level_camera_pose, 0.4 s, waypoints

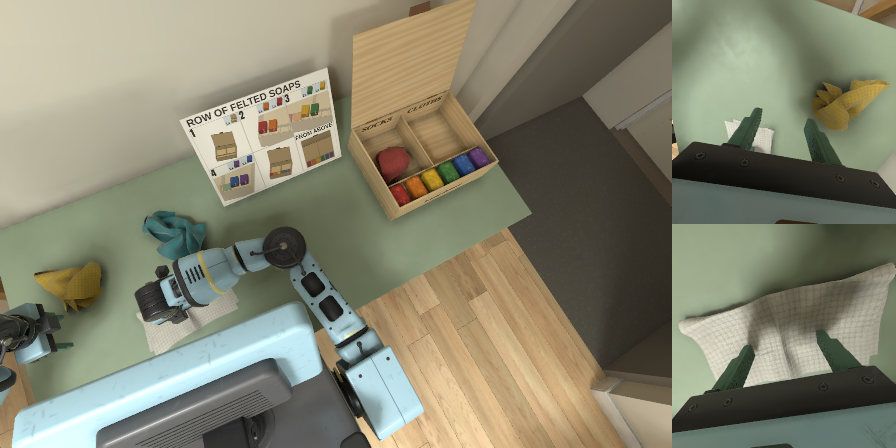R -319 1026 65, 0 100 0, 86 0 52, 87. L -549 897 0, -1 100 1, -49 -1 87, 60. Base. Camera 1868, 10 95 30, 99 -10 0
R420756266500600500586500552087 L363724250499600501451499587060 B500500500

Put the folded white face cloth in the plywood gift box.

R420758266501600500586500552087
